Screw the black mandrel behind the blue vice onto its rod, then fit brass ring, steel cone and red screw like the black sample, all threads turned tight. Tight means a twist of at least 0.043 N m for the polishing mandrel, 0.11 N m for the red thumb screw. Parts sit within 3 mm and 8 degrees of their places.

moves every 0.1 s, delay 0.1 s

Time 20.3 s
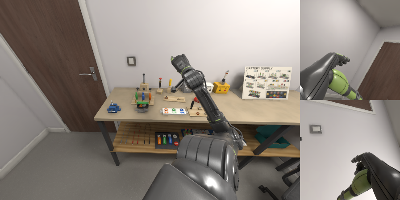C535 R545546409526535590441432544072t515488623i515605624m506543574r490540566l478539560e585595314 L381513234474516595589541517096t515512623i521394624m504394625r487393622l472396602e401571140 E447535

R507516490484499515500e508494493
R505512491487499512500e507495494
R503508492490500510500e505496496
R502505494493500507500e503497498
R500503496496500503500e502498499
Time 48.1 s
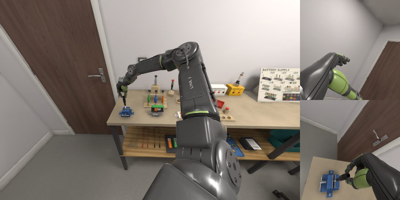C535 R454594399499600501412499548001t510535625i523557625m506545570r491542562l478540557e534520346 L381513234474516595590541517096t515512623i521394624m504394625r487393622l472396602e401571140 E447535

Rt511518493i496485493
Ri497484493
Rt509520492
hold
Rt501500499i500502500
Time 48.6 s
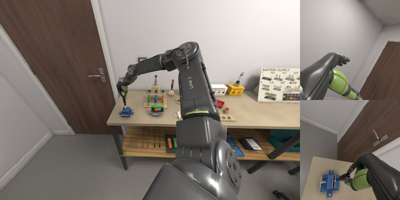C535 R454594399499600501412499548003t518534625i516559625m506545570r491542562l478540557e534520346 L381513233474516595590541517096t515512623i521394624m504394625r487393622l472396602e401571140 E447535

Rt499496499i499505500
Ri500504500
Rt495498500i504502500
Rt490501500i509499500
Rt487504500i511496500
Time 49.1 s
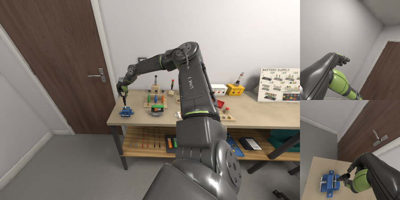C535 R454594398499600501412499548009t513531624i520564625m506545570r491542562l478540557e534520346 L381513233474516595590541517096t515512623i521394624m504394625r487393622l472396602e401571140 E447535

Rt489506500i509495500
Rt498508500i503492499
Rt507513499i496488497
Rt513516496i493484494
Rt515511498i494489496
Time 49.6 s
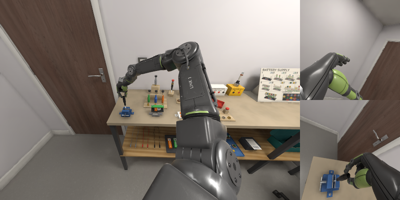C535 R454594398499600501412499548000t505539624i526555624m506545570r491542562l478540557e534520346 L381513233474516595590541517096t515512623i521394624m504394625r487393622l472396602e401571140 E447535

hold
Rt514511497
Rt513514495i496487494
Rt512516494i496486493
Rt511517493i497485493
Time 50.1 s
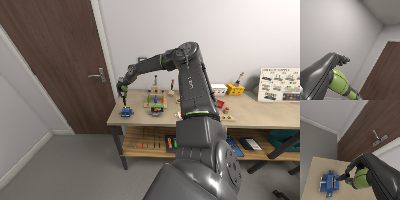C535 R454594399499600501412499548002t512535625i521558625m506545570r491542562l478540557e534520346 L381513234474516595590541517096t515512623i521394624m504394625r487393622l472396602e401571140 E447535

Rt510519492i498484493
Ri499483493
hold
Rt501500500i497501500
Rt500498500i498504500
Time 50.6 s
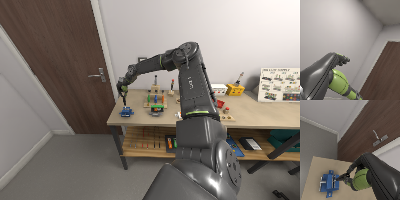C535 R454594399499600501412499548004t517533625i517560625m506545570r491542562l478540557e534520346 L381513233474516595590541517096t515512623i521394624m504394625r487393622l472396602e401571140 E447535

Rt500496499i498505499
Rt498497499i502503499
Rt493499499i507501500
Rt489503500i511497501
Rt489506500i511494500
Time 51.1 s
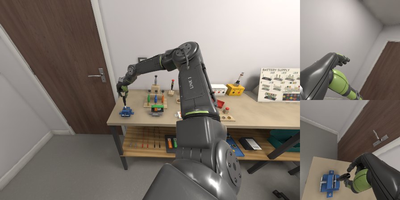C535 R454594398499600501412499548009t510531624i523563625m506545570r491542562l478540557e534520346 L381513233474516595590541517096t515512623i521394624m504394625r487393622l472396602e401571140 E447535

Rt494508500i505493499
R501499499t503511499i498490498
Rt511515497i494485495
Rt513516496i493485494
Rt515510498i495489496
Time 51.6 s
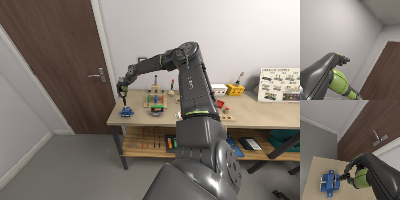C535 R454594398499600501412499548000t506539624i526555624m506545570r491542562l478540557e534520346 L381513233474516595590541517096t515512623i521394624m504394625r487393622l472396602e401571140 E447535

Rt514511497
Rt514513496i496488495
Rt513514495i496486494
Rt512516494i495485493
Rt511518493
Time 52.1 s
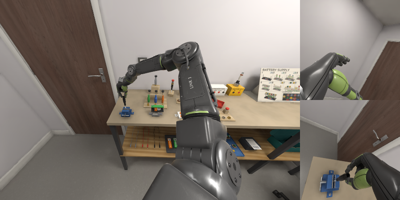C535 R454594399499600501412499548002t511535625i522558625m506545570r491542562l478540557e534520346 L381513233474516595590541517096t515512623i521394624m504394625r487393622l472396602e401571140 E447535

Rt511519492
hold
hold
Rt501498499i499502499
Rt500496499i499505499
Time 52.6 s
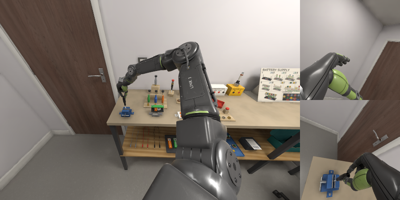C535 R454594398499600501412499548004t518534624i516560625m506545570r491542562l478540557e534520346 L381513233474516595590541517096t515512623i521394624m504394625r487393622l472396602e401571140 E447535

R500499499t498496500
Rt494498500i504502500
Rt489501500i509498500
Rt488505500i512495500
Rt491507500i508494500
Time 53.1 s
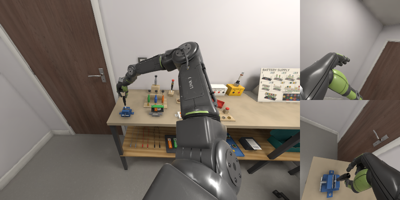C535 R454594398499600501412499548007t507532624i525562625m506545570r491542562l478540557e534520346 L381513233474516595590541517096t515512623i521394624m504394625r487393622l472396602e401571140 E447535

Rt500509500i502492499
Rt509514498i495487496
Rt513516496i493484494
Rt515511498i495489496
Rt514511497i495489496
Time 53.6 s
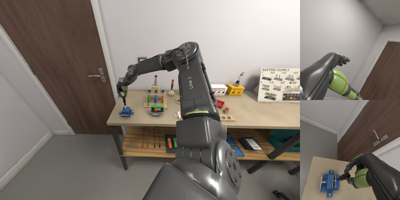C535 R454594399499600501412499548000t507538624i526555624m506545570r491542562l478540557e534520346 L381513233474516595590541517096t515512623i521394624m504394625r487393622l472396602e401571140 E447535

Ri495488495
Rt513514495i495487494
Rt513516494i496486493
Rt512517493i496485493
Rt511519492
